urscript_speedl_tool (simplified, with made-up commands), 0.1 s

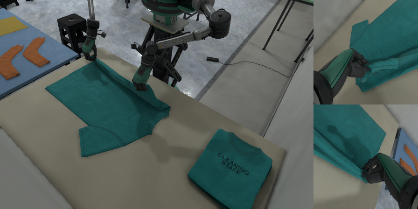R -384 794 1091, 14 97 19, -59 24 -77, 1, tips 16 43 122, 19 60 126, 3 59 124, -12 54 122, -28 56 109. L -48 715 753, 15 97 19, 60 -24 76, 0, tips 16 -47 122, 21 -59 126, 3 -53 124, -12 -50 122, -27 -52 110. Base. Camera 852, 3 75 66, 100 -5 0

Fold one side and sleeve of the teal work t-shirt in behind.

right: speedl(in_tool([-0.005, -0.015, 0.003, -0.01, 0.01, 0.04]), a=5)
right: rq_move(255)
right: set_thumb([0.000, 0.000, 0.000])
right: set_index([0.000, 0.000, 0.000])
right: set_middle([0.000, 0.000, 0.000])
right: set_ring([0.000, 0.000, 0.000])
right: set_little([0.000, 0.000, 0.000])
left: speedl(in_tool([0.005, 0.014, 0.004, 0.00, 0.00, 0.00]), a=5)
left: rq_move(255)
left: set_thumb([0.000, 0.000, 0.000])
left: set_index([0.000, 0.000, 0.000])
left: set_middle([0.000, 0.000, 0.000])
left: set_ring([0.000, 0.000, 0.000])
left: set_little([0.000, 0.000, 0.000])
set_base([0.016, 0.000, 0.01])
